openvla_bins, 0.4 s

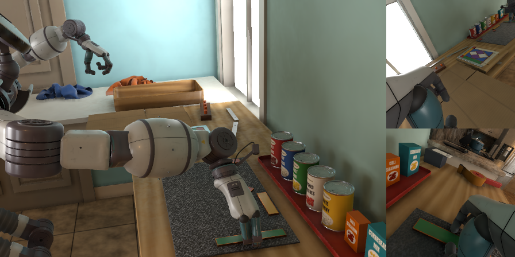R 149 280 1038, 23 90 36, 14 34 -93, 12, tips 24 34 133, 26 78 135, 9 55 92. L -442 -251 1929, 3 98 19, -98 0 18, 19, tips 25 -31 133, 25 -86 135, 9 -54 93. Camera 641, -6 -93 -35

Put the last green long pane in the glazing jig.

128 122 126 128 126 127 0 128 131 127 129 125 127 128 128 124 128 128 128 128 128 128 40 128 128 128 128 128 128 128 128 128
